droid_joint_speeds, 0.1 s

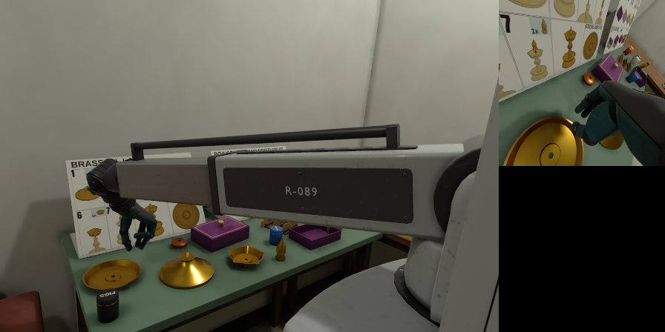R joints -26 80 249 -28 -82 97, 739 254 70, -6 14 -99, 41 -90 -15, 16, tips 15 32 122, 24 63 123, 6 63 123, -9 31 78, -19 32 71. Torso joints 694. Base. Camera -84 381 493, 84 -49 -22, -49 -87 6

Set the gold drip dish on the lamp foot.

[-0.01, -0.16, 0.021, -0.01, 0.13, 0.08, 0.83, 0.000, 0.000, 0.000, 0.000, 0.000, 0.000, 0.000, 0.000, 0.000, 0.000, 0.000, 0.000, 0.000, 0.000, 0.000, 0.000, 0.000, 0.000, 0.00]
